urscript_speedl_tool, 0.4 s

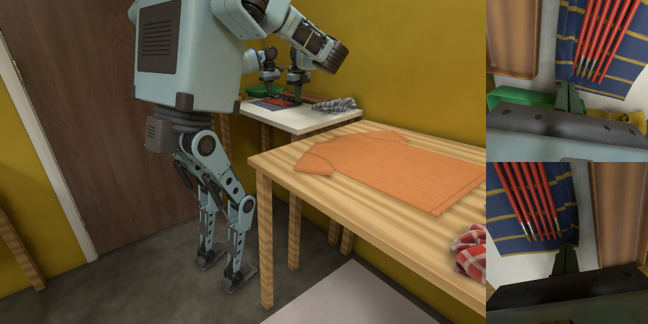R 254 292 1260, 0 100 1, 85 0 52, 0. L 133 295 1448, 0 100 -1, -86 0 -52, 2. Base. Camera 1127, -3 44 90, 100 6 0

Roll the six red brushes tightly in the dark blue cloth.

speedl(in_tool([-0.007, -0.010, -0.020, 0.00, 0.00, 0.00]), a=5) # right
rq_move(251) # right
speedl(in_tool([-0.006, 0.012, -0.023, 0.00, 0.00, 0.00]), a=5) # left
rq_move(249) # left
set_base([0.000, 0.000, 0.000])
